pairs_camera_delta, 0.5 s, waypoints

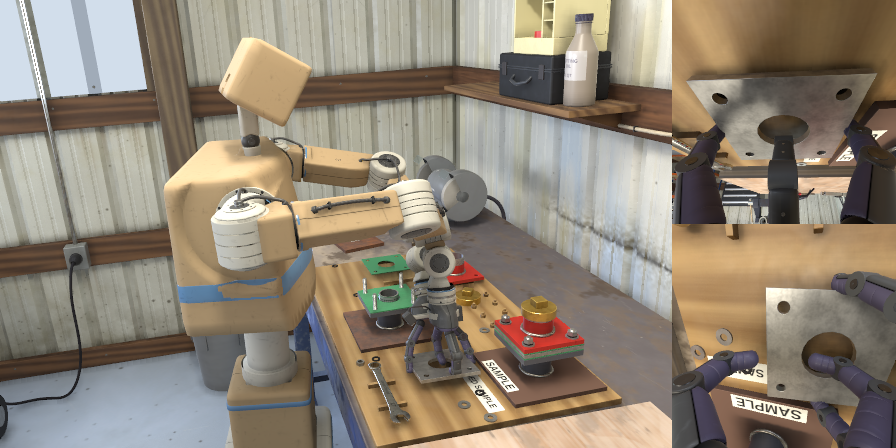R 237 309 1241, 10 99 10, -15 -8 98, 48, tips 0 -33 130, 0 31 130. L 229 304 1288, 13 97 -22, 98 -10 15, 124, tips 0 70 146, 0 -70 147. Base. Camera 740, -7 -95 -32

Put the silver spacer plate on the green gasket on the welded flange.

R: position x=-1 y=-34 z=-24 grip=+1 thumb thumb_x=+0 thumb_y=-1 thumb_z=+1 index index_x=+0 index_y=+0 index_z=+0 | L: position x=-1 y=-9 z=-3 rotation rx=-0.1 ry=+0.1 rz=-0.3 grip=-14 thumb thumb_x=+0 thumb_y=-31 thumb_z=+4 index index_x=+0 index_y=+45 index_z=+3 | base forward=+0 left=+0 turn_left=+0.0
